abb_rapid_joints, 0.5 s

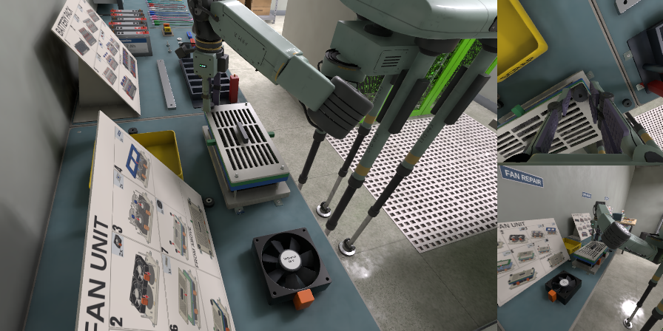R joints -57 108 65 111 64 105 -29, 631 -17 114, 0 0 -100, -52 -85 0, 32. Torso joints 567. Base. Camera 768 625 513, -29 -65 -70, -94 31 9
MoveAbsJ [-57.3,108.0,65.4,110.5,63.8,105.2,-29.3], vmax, fine, tool0;
g_MoveTo 32.1;
Set_torso [566.9];
Set_base [0.0,0.0,0.0];

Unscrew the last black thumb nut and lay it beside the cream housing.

MoveAbsJ [-57.1,107.5,65.1,110.5,64.1,105.7,40.1], vmax, fine, tool0;
